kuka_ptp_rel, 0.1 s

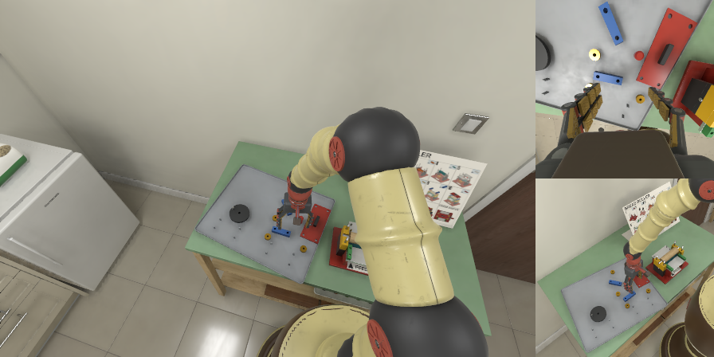R joints -7 10 44 99 0 27 14, 498 56 109, -1 0 -100, -12 -99 1, 94. Torso joints 349. Base. Camera 53 188 974, 61 -4 -79, -6 -100 0

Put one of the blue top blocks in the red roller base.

PTP_REL {A1 -1.49, A2 2.00, A3 -0.05, A4 -1.66, A5 -0.75, A6 0.24, A7 5.76}
